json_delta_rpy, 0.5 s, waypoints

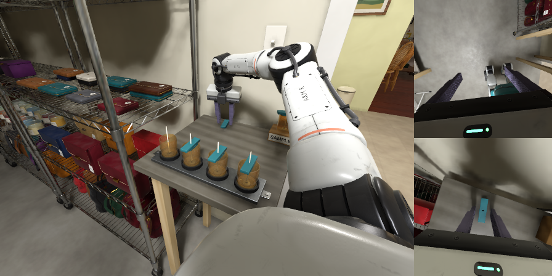R 405 -767 27, 4 -28 -96, -99 -17 0, 44. L 396 192 329, 0 0 -100, 0 -100 0, 128. Base. Head -61 31. Camera 114 -79 387, 42 -75 -52, -87 -49 0

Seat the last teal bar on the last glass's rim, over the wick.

{"right": {"position": {"x": 0.4, "y": -1.0, "z": -6.0}, "rotation": {"roll": 0.4, "pitch": -0.4, "yaw": 0.0}, "grip": 0.00}, "left": {"position": {"x": 0.1, "y": 0.1, "z": 0.0}}, "base": {"forward": -0.1, "left": 0.0, "turn_left": 0.0}}
